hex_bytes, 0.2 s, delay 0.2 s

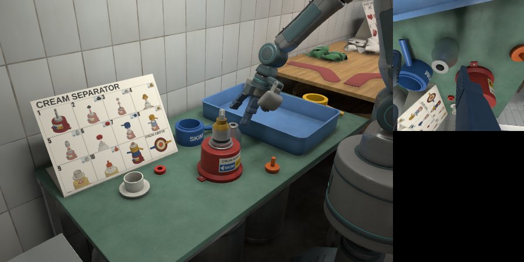R 173 518 1036, -34 93 -12, 35 0 -94, 90. Base. Camera 637, 0 47 88, 100 0 0

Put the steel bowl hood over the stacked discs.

8087FB87E80980381B000800800800
